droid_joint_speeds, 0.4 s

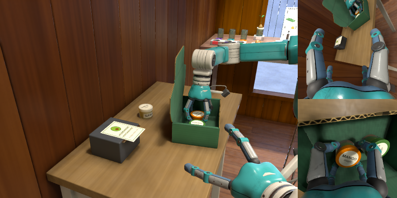R joints 76 38 -58 96 83 -88 38, 481 -80 28, 5 20 -98, 84 51 15, 48, tips 0 -33 122, 31 0 123, 0 29 123, -30 0 123. L joints 16 60 17 103 -60 75 -147, 452 354 170, 39 -87 -30, -92 -35 -17, 126, tips 0 73 123, 73 0 123, 0 -73 123, -73 0 123. Torso joints 370. Base. Camera 537 741 486, 13 -90 -42, -99 -14 -2

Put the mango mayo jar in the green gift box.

[0.00, 0.00, 0.00, 0.00, 0.00, 0.00, 0.00, 0.54, 0.000, -0.034, 0.006, 0.048, -0.001, 0.012, 0.000, 0.040, 0.011, -0.045, -0.001, 0.010, 0.00, 0.00, 0.00, 0.00, 0.00, 0.00, 0.00, 0.00, 0.000, 0.000, 0.000, 0.000, 0.000, 0.000, 0.000, 0.000, 0.000, 0.000, 0.000, 0.000, 0.000, 0.000, 0.000, 0.000]
